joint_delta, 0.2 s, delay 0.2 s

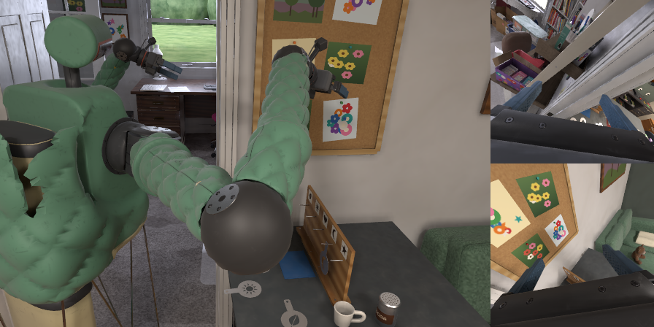R joints 77 130 -45 142 85 -49 -139, 408 -582 1457, 89 -18 -42, -19 -98 1, 110. L joints 63 38 -28 139 -108 79 54, 577 60 1413, 53 -74 -42, -65 -67 37, 110. Torso joints 759. Camera -594 -848 1663, 82 41 -40, 46 -89 3

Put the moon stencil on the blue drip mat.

R503502490505492504503500 L493501500503496498498500 T544
